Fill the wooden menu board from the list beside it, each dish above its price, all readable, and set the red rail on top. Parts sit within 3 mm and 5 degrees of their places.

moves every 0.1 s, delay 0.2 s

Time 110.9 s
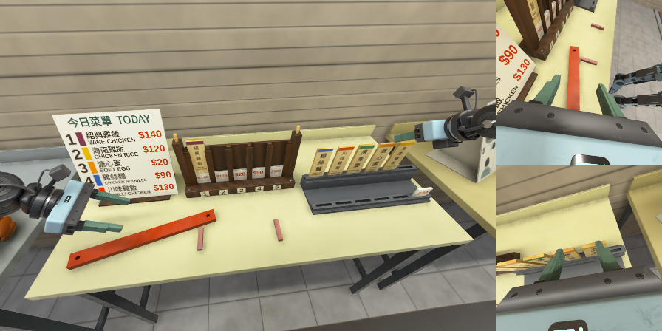C544 R625591372492572569599500512059e643551257 L423611315577561517521500402068e360560233 E493544

R504500501
hold
R500500500
R500500500
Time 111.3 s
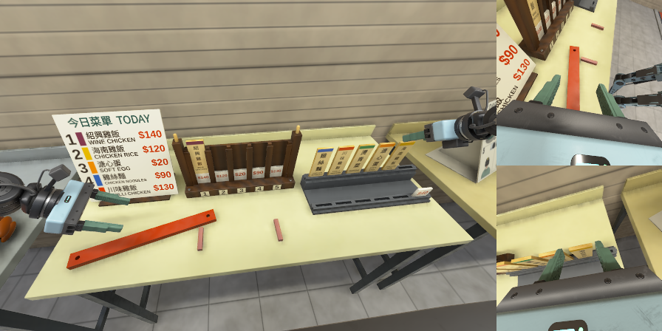C544 R631591373492572568599500512059e643551257 L423611315577561517521500402068e361560233 E493544

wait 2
R500503502
R500507504
R499513506501499500500
R499517507
R500518506
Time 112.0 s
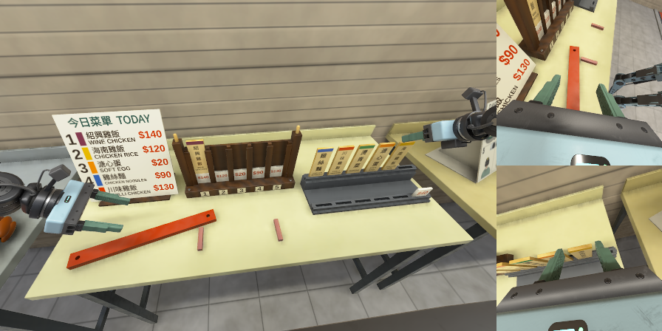C544 R631592373492572569599500512059e643551258 L423611315577561517521500402068e361560233 E493544

R500514505
R499510503
R499506502
R500503501e500497500
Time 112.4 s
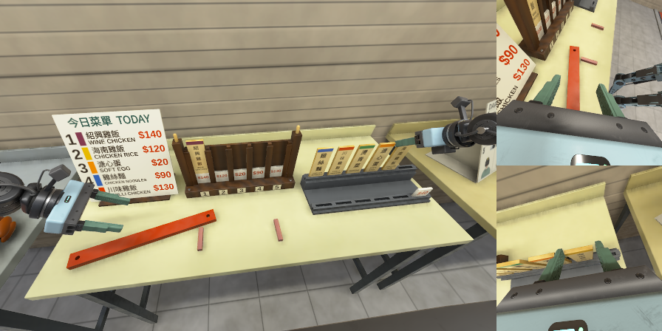C544 R631599376491572569599500513059e642553261 L423611315577561517521500402068e361560233 E493544

hold
hold
R500499499500500500481
hold
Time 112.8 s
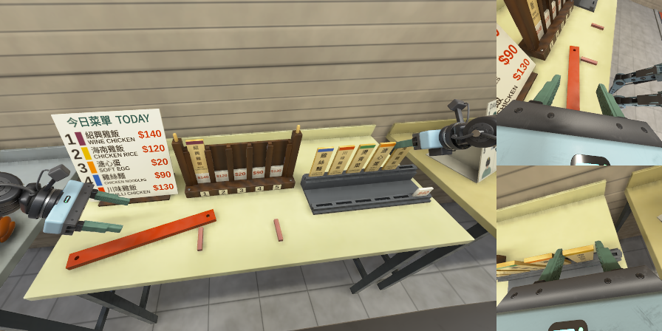C544 R631600376491572569599500513059e642552261 L424611314577561517521500402068e360560233 E493544

hold
hold
hold
hold
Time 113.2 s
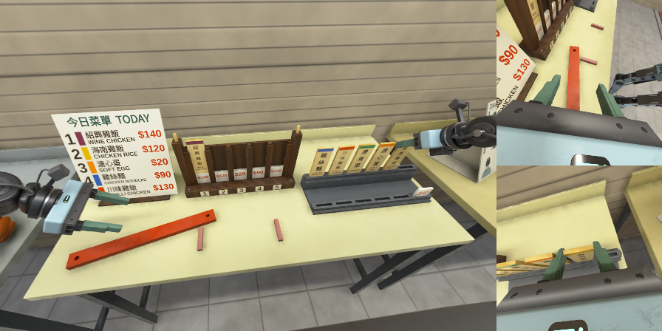C544 R631600376491572569599499513051e642552261 L423611314577561517521500402068e360560233 E493544

R500494500
R500485499
R499471495
R495462489
R485461480
R473468474500500501500
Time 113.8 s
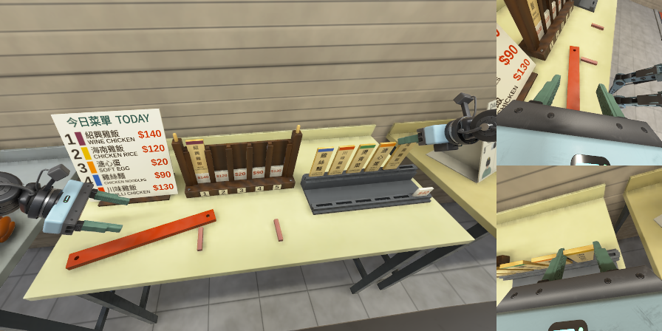C544 R631594375491572569599500513051e642551259 L423611314577561517521500402068e360560232 E493544

R460478480
R449486489
R443491494
R443491495
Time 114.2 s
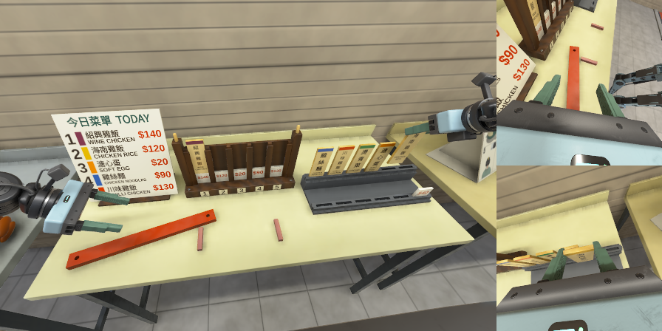C544 R620580366491571570599500512051e645548253 L423611315577561517521500402068e360560233 E493544

R444491495e491495521
R444491494
R444491494
R444493495
